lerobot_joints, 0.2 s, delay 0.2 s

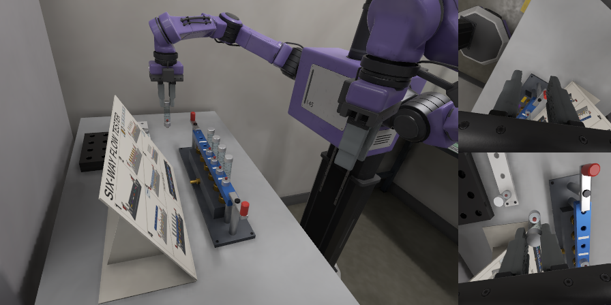R joints 115 40 71 82 -36 -109 -11, 571 -224 216, 1 0 -100, -100 9 -1, 21. L joints 158 69 50 112 -11 -134 17, 397 330 327, 0 0 -100, 95 31 -1, 36. Torso joints 759. Base. Camera 749 561 534, -40 -75 -53, -90 42 10
{"right_j1.pos": 114.8, "right_j2.pos": 40.2, "right_j3.pos": 70.5, "right_j4.pos": 82.3, "right_j5.pos": -36.4, "right_j6.pos": -108.9, "right_j7.pos": -11.3, "right_grip.pos": 22, "left_j1.pos": 157.7, "left_j2.pos": 69.5, "left_j3.pos": 50.3, "left_j4.pos": 112.2, "left_j5.pos": -11.3, "left_j6.pos": -134.3, "left_j7.pos": 16.7, "left_grip.pos": 38, "t1.pos": 759.5, "forward.pos": 0.0, "left.pos": 0.0, "turn_left.pos": 0.0}

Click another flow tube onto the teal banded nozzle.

{"right_j1.pos": 119.8, "right_j2.pos": 36.5, "right_j3.pos": 70.3, "right_j4.pos": 97.7, "right_j5.pos": -34.1, "right_j6.pos": -103.9, "right_j7.pos": 3.8, "right_grip.pos": 0, "left_j1.pos": 157.7, "left_j2.pos": 69.5, "left_j3.pos": 50.3, "left_j4.pos": 112.2, "left_j5.pos": -11.4, "left_j6.pos": -134.2, "left_j7.pos": 16.7, "left_grip.pos": 38, "t1.pos": 759.7, "forward.pos": 0.0, "left.pos": 0.0, "turn_left.pos": 0.0}
